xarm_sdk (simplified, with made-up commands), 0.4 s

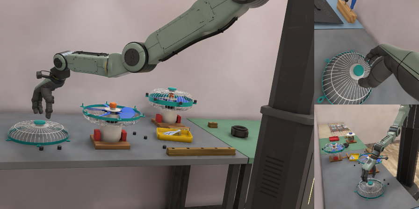R 856 127 104, -1 0 -100, 100 -10 -1, 68, tips 19 13 149, 31 99 150, 8 100 150, -13 48 79. Base. Camera -369 885 466, 62 -76 -20, -75 -65 12
arm.set_servo_cartesian([856.3, 126.5, 103.9, -179.4, 0.1, 84.3])
arm.set_gripper_position(501)
arm.move_thumb(19.0, 12.5, 148.6)
arm.move_index(30.8, 99.5, 150.0)
arm.move_middle(7.9, 99.6, 150.1)
arm.move_ring(-13.2, 48.4, 79.3)
base.move(0.0, 0.0, 0.0)

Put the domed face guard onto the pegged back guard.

arm.set_servo_cartesian([858.7, 128.1, 98.1, -179.8, -0.2, 85.2])
arm.set_gripper_position(504)
arm.move_thumb(19.1, 12.6, 148.6)
arm.move_index(31.0, 99.1, 149.9)
arm.move_middle(8.0, 99.9, 150.1)
arm.move_ring(-13.3, 48.4, 79.4)
